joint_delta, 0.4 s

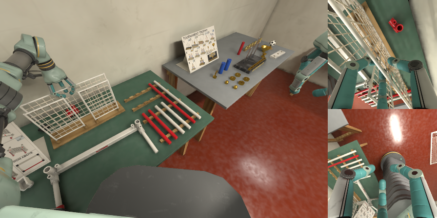R joints 130 59 -102 107 -113 134 6, 405 -329 485, 0 0 -100, -99 10 0, 40, tips 0 -28 147, 25 14 147, -24 14 147. L joints 80 48 -69 38 -143 114 -4, 577 549 236, 0 0 -100, 71 70 0, 25, tips 0 22 145, 17 -10 144, -17 -9 144. Torso joints 407. Base. Head 5 49. Camera 104 7 709, 65 6 -76, 9 -100 0

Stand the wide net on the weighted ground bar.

R500500500500500500500501t500500500i500500500m500500500 L440475530451525416516497t500500501i501499502m499499502 B500500500
